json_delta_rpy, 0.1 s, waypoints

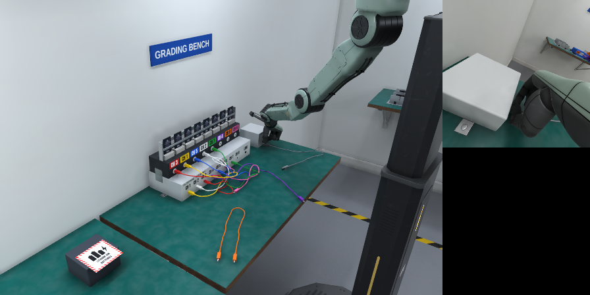R 658 -362 20, 21 4 -98, 3 -100 -3, 0, tips 22 47 128, 26 62 130, 8 53 84, -13 49 75. Base. Camera -300 1133 860, 58 -68 -45, -75 -66 2

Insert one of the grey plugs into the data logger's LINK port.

{"arm": {"position": {"x": -0.3, "y": 1.9, "z": 0.4}, "thumb": {"thumb_x": 0.5, "thumb_y": 2.1, "thumb_z": -1.0}, "index": {"index_x": -0.2, "index_y": -1.5, "index_z": -0.6}, "middle": {"middle_x": 0.0, "middle_y": 0.0, "middle_z": -0.9}, "ring": {"ring_x": 0.0, "ring_y": 0.4, "ring_z": -0.9}}, "base": {"forward": 0.3, "left": 0.0, "turn_left": 0.0}}
